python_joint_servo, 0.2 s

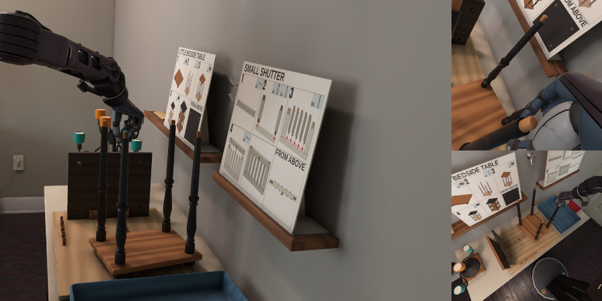R joints 105 62 -117 113 79 -40 21, 491 -189 415, -1 -1 -100, 81 58 -1, 14, tips 12 21 104, 13 58 105, 6 37 55, -8 34 49, -19 34 44. Torso joints 901. Base. Camera 271 -1473 707, 36 91 -23, 93 -35 9
arm.servo_j([1.839, 1.085, -2.045, 1.975, 1.376, -0.700, 0.359])
arm.gripper.move(0.014)
arm.move_thumb(0.012, 0.021, 0.104)
arm.move_index(0.013, 0.058, 0.105)
arm.move_middle(0.006, 0.037, 0.055)
arm.move_ring(-0.008, 0.034, 0.049)
arm.move_little(-0.019, 0.034, 0.044)
torso.move(0.901)
base.move(0.000, 0.000, 0.000)

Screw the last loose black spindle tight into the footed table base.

arm.servo_j([1.765, 1.073, -1.943, 1.810, 1.872, -0.755, -0.443])
arm.gripper.move(0.015)
arm.move_thumb(0.013, 0.020, 0.104)
arm.move_middle(0.006, 0.037, 0.058)
arm.move_ring(-0.008, 0.034, 0.052)
arm.move_little(-0.019, 0.035, 0.045)
torso.move(0.897)
